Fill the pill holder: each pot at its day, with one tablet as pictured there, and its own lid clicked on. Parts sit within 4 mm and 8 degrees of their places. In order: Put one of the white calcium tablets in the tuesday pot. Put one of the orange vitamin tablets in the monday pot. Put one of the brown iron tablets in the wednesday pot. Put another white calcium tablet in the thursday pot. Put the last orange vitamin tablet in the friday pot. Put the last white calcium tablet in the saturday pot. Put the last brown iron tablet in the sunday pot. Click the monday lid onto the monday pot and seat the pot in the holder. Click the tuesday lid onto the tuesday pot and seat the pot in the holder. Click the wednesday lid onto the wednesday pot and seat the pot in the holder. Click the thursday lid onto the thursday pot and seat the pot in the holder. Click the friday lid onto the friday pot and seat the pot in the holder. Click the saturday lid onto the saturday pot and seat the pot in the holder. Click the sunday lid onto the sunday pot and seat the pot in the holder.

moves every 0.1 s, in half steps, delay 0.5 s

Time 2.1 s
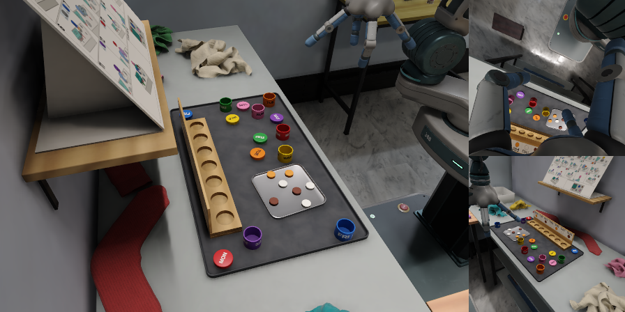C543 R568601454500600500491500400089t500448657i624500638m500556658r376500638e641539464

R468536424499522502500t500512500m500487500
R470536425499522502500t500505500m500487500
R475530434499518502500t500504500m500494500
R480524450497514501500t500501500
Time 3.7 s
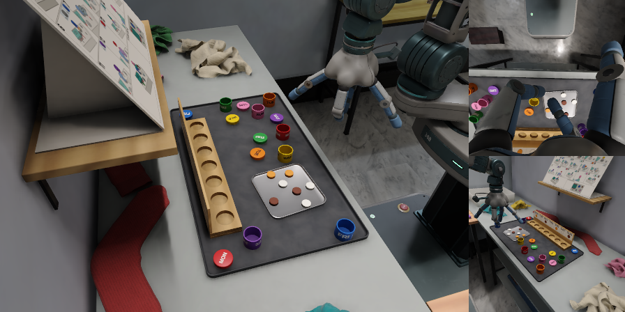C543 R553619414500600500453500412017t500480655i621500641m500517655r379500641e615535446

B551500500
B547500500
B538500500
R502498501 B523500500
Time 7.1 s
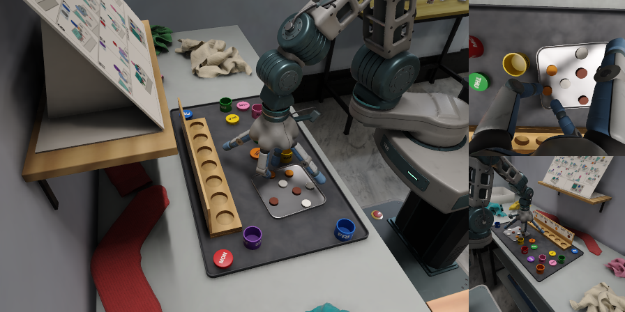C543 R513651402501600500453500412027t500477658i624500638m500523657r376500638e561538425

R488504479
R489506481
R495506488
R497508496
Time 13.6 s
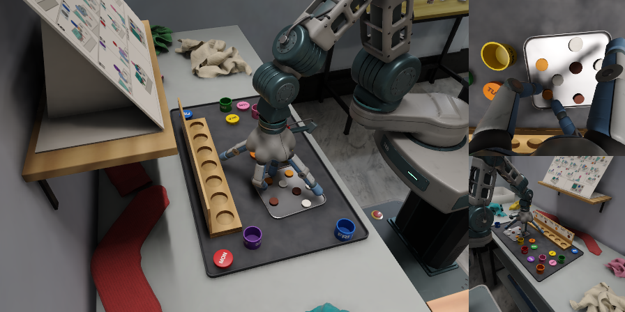C543 R511654396500600500453500412027t500477657i624500638m500523657r376500638e558539420

Rt500502499i499500501m500497498r501500501
Rt500504497i496500504m500492495r504500504
Rt500507496i493500506m500488493r507500506
hold
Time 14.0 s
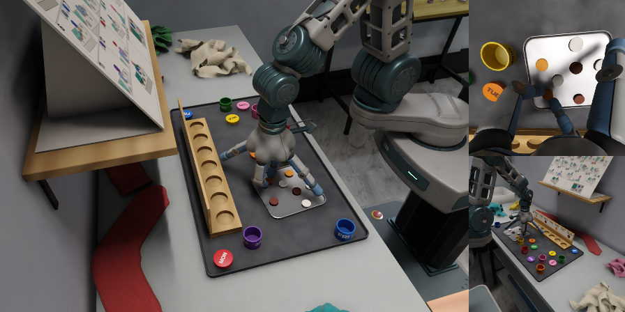C543 R511654396500600500453500412016t500482658i624500638m500518658r376500638e557539420

Rt500504498i493500505m500494497r507500505
Rt500502499i493500505m500497499r507500505
R500496500i493500505r507500505
R500492500i493500505r507500505
R500486500m500496498
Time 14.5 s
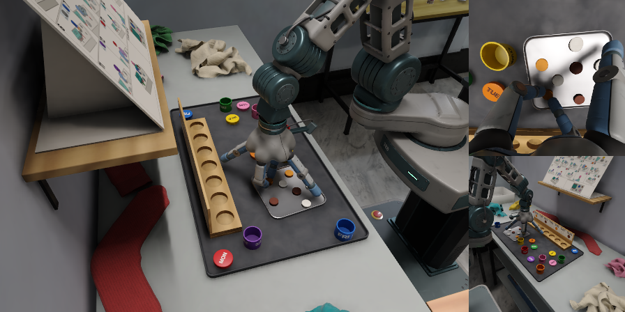C543 R511654396500600500453500412013t500484657i620500642m500516656r380500642e557539420

R500480500m500497499
R500478500t500501500m500497499
R500478500t500502499i498500501m500497498r502500501
R500486500t500502502i516500488m500500502r484500488
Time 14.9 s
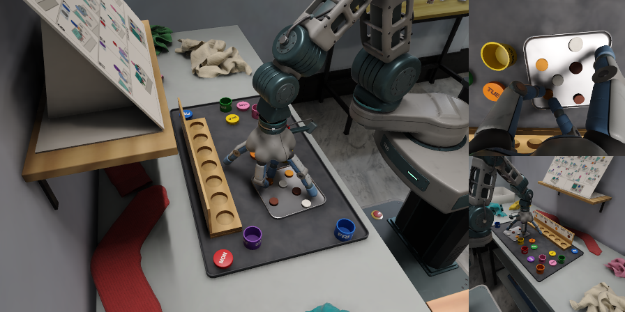C543 R511654396500600500453500412013t500484656i612500648m500516657r388500648e558539420

Rm500500503
Rt500502502
Rt500505500m500497501
Rt500506500m500495500
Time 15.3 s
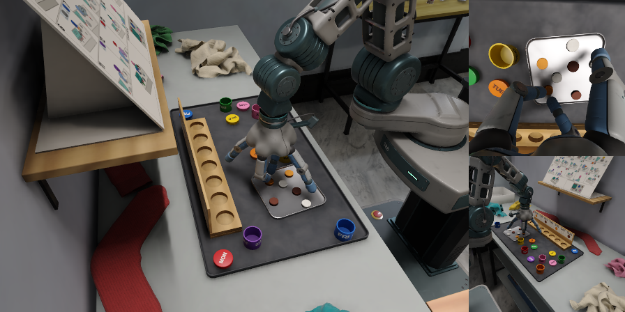C543 R511650396500600500453500412007t500486656i608500650m500512655r392500650e560538422

Rt500505500m500495500
Rt500502499m500497499
Rt500505497i499500501m500492496r501500501
Rt500502498m500496497
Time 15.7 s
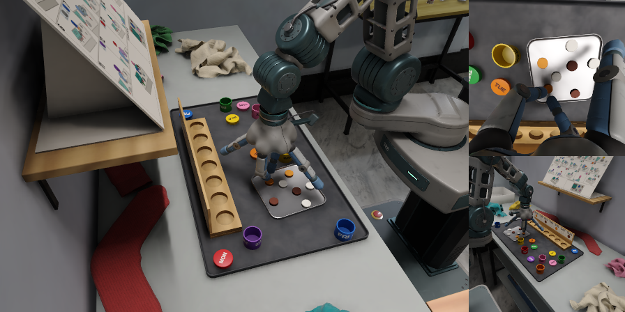C543 R511649396500600500453500412005t500488658i623500639m500512658r377500639e561538422

R500502500t500493500i499500500m500505499r501500500
R500506500t500487501i501500499m500513500r499500499
R500508500t500487500m500515500
R502508501t500490500
R502510501
R500512500
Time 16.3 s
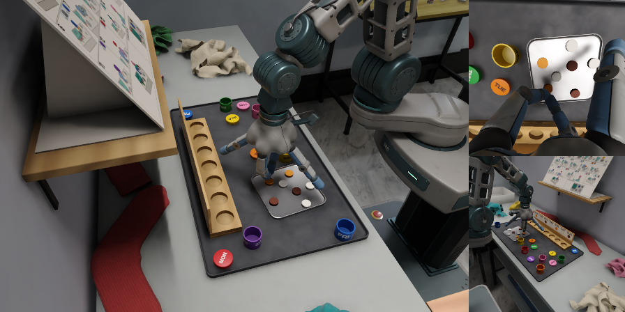C543 R511649396500600500453500412000t500493657i623500639m500508658r377500639e561538422

R500514500
R500514500
R500512500
R500508500
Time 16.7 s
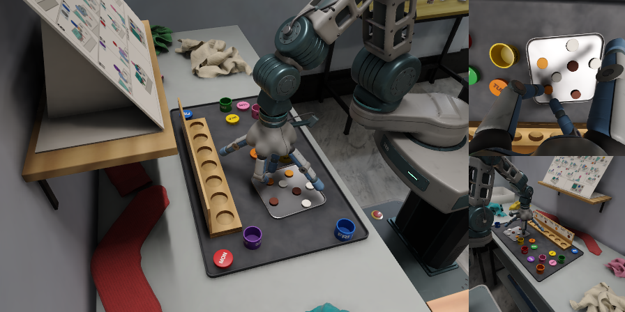C543 R511650396500600500453500412023t500479657i624500638m500521657r376500638e560538422

hold
hold
hold
R502502501t500505500m500496500
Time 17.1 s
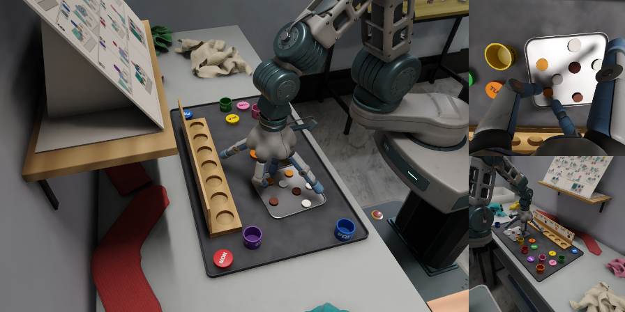C543 R511653396500600500453500412028t500477658i624500638m500524657r376500638e559539421

R503502499
R503502499t500505500m500496500
R501502498t500505500m500496500
Rt500505500m500496500
R500502500t500505500m500496500
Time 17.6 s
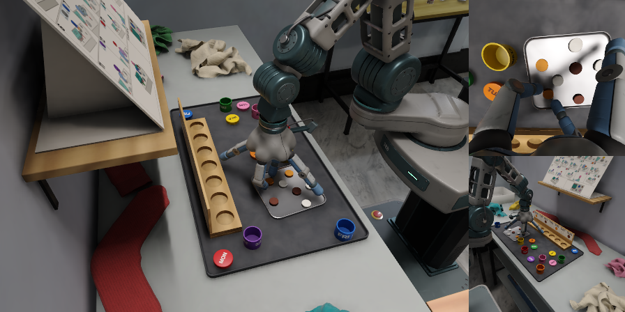C543 R511654396500600500453500412028t500477658i624500638m500524657r376500638e558539421

Rt500502498i499500501m500496498r501500501
R500504500t500501498i496500504r504500504
Ri495500505r505500505
hold
